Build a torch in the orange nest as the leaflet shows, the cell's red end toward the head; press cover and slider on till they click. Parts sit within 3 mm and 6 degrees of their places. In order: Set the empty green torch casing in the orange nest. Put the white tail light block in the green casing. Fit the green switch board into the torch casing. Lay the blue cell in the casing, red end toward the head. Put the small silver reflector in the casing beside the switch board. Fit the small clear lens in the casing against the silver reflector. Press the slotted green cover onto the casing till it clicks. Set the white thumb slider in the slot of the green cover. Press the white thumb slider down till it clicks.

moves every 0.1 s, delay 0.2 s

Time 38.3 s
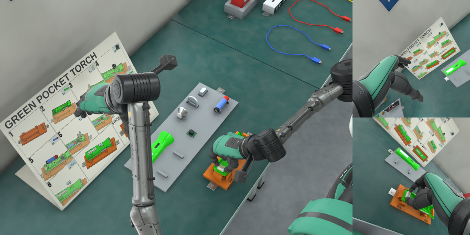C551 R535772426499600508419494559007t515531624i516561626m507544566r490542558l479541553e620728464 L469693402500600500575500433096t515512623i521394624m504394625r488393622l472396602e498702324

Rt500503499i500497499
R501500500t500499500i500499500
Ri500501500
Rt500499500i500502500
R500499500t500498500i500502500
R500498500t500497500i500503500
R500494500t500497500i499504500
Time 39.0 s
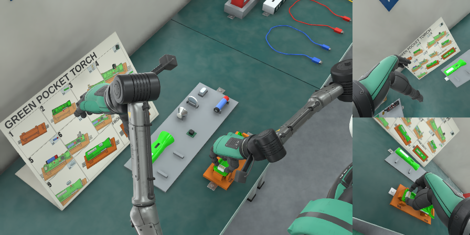C551 R535773426499600508419494559009t515529624i515563626m507544566r490542558l479541553e620728464 L469693402500600500575500433096t515512623i521394624m504394625r488393622l472396602e498702324

R500491500t500499500m500499503r500500503l500498502
R500487500i500502500m500500505r500500504l501498503
R499484500500499499500r500500504l500499505
R498487503500493500500m499501504r500500503
R496492509499485500500l500500503
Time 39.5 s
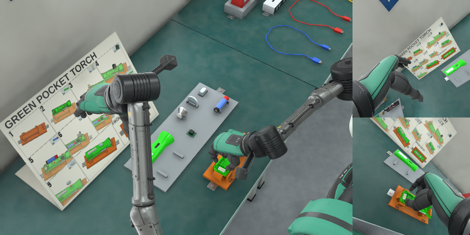C551 R535768426499600508419494559014t515526624i515567626m507543570r490541561l479539555e620728465 L469693402500600500575500433096t515512623i521394624m504394625r488393622l472396602e498702324

R491496518499475500500m500500502r500500502e522481518
R487497525498468500500m500500502
R484498531498464500500
R483499534498463501500r500499501
R481499536498464501500
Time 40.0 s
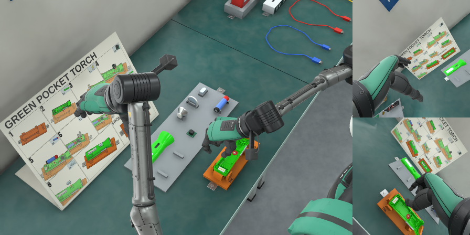C551 R531765433497600505403496523014t515526624i515568626m506543574r490541565l478539559e627720471 L469693402500600500575500433096t515512623i521394624m504394625r488393622l472396602e498702324

R481501537498465501500r500499501e496480506
R481505536498466501500e486487501
R481509534499468501500
R483513531499469500500
R484515528499468500500
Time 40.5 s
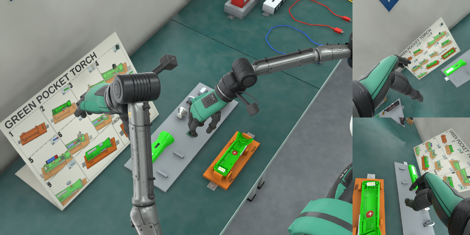C551 R522766449496600500406496465014t515526624i515568626m506544574r490540566l479539559e628711475 L469693402500600500575500433096t515512623i521394624m504394625r488393622l472396602e498702324

R487514522499470500500
R491510515500475500500
R496506509501484500500
R499502504501493500500
R500500502
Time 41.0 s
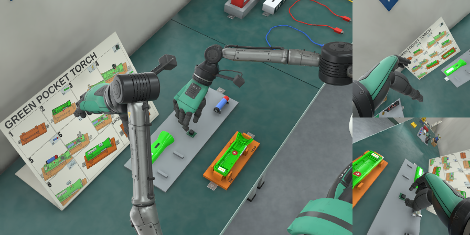C551 R514773462497600494440494420014t515526624i515568626m506544574r490540566l479539559e608714466 L469693402500600500575500433096t515512623i521394624m504394625r488393622l472396602e498702324

hold
R500500501500500500500
hold
hold
R501500500
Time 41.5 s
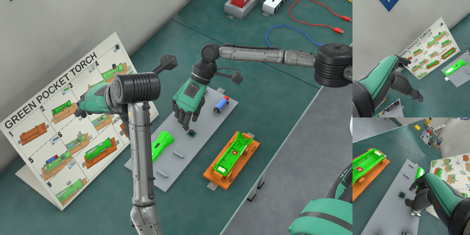C551 R514773463497600494442494418014t515526624i515568626m506544574r490540566l479539559e605714464 L469693402500600500575500433096t515512623i521394624m504394625r488393622l472396602e498702324

hold
R501503499500499500500t500505500i500494500
R501507497500498501500
R502511495499498501500i500493499
R502512495499499501500t500504500i501493500
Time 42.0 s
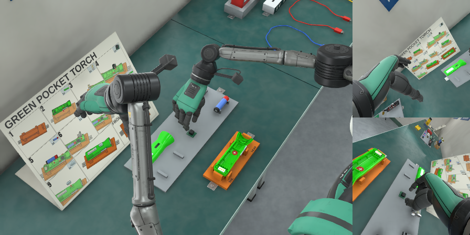C551 R515774462497600494443494418010t515529624i515565626m506544574r490540566l479539559e605714464 L469693402500600500575500433096t515512623i521394624m504394625r488393622l472396602e498702324

R501512497499499501500
R501510499t500504500i501495500
R501507500t500504500i501494499
Rt500501500i500496499
R500503500t501505498i501492497m500500498r500500498l500500499
